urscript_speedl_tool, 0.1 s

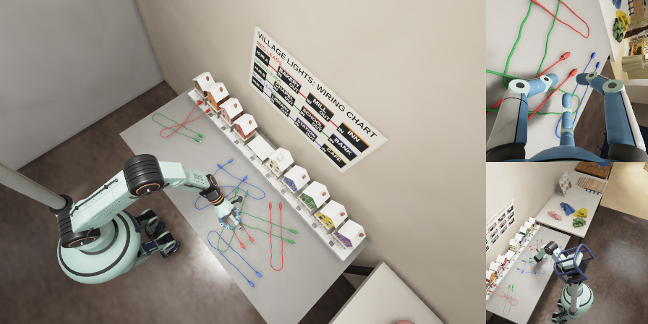R 30 1174 128, 53 59 -61, -46 -40 -79, 34, tips 0 -25 147, 22 12 146, -22 13 147. Base. Camera 1247, 5 93 35, 100 -5 0

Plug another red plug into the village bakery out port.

speedl(in_tool([0.011, 0.061, 0.151, -0.19, -0.15, 0.13]), a=5)
rq_move(194)
set_thumb([0.000, 0.000, 0.000])
set_index([0.000, 0.000, 0.000])
set_middle([0.000, 0.000, 0.000])
set_base([0.000, 0.000, 0.00])
